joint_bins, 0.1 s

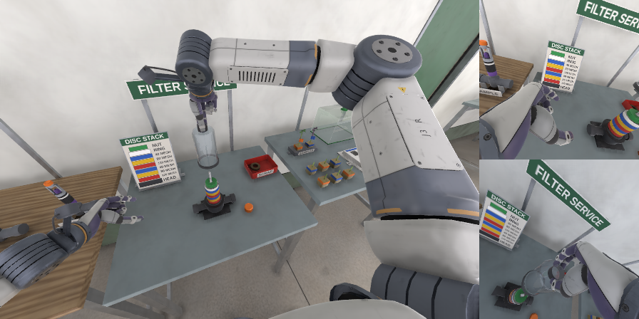R joints 118 26 -99 94 79 -82 77, 599 -71 400, 1 0 -100, 99 -14 1, 24, tips 15 28 124, 24 66 125, 6 66 125, -10 43 56, -22 42 51. L joints 25 69 -42 128 32 -38 104, 515 192 193, 26 -72 -64, -94 -33 -1, 49, tips 15 -3 124, 15 -90 126, 6 -43 74, -10 -40 66, -21 -39 60. Torso joints 729. Base. Camera 130 -29 649, 71 -26 -65, -34 -94 0

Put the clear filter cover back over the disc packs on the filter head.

129 129 128 133 129 127 132 24 128 128 128 128 128 128 128 128 128 128 128 128 128 128 128 128 128 128 128 128 128 128 129 128 128 128 128 128 128 128 128 128 128 128 128 128 128 128 128 128 128 128
